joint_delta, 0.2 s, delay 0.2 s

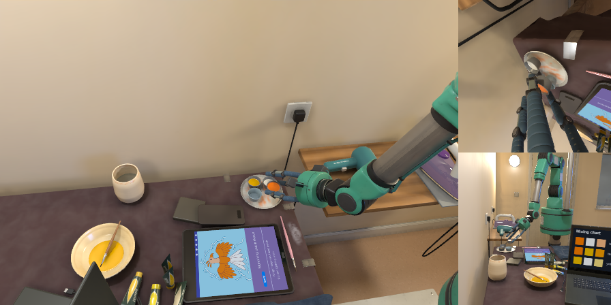R joints -51 1 80 85 22 -40 83, 511 488 84, 66 45 -60, -49 -34 -80, 53. Torso joints 178. Camera -96 777 880, 68 -15 -72, -16 -99 5

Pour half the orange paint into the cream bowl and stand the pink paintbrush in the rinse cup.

R500500500500500500500493
